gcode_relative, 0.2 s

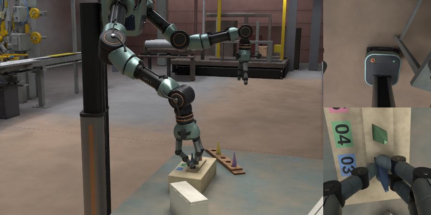R 339 -604 915, 14 9 -99, 94 -32 11, 0, tips 0 -7 145, 12 7 146, -12 6 146. L 614 92 1105, 0 0 -100, 0 -100 0, 126, tips 0 75 145, 12 -74 147, -12 -74 147. Base. Camera 298 -1989 1395, -4 98 -20, 100 4 0

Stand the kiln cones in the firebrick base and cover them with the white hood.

T1 M100 (thumb) 0.0 -4.3 1.1
T1 M100 (index) 0.0 4.3 1.1
T1 M100 (middle) 0.0 4.3 1.1
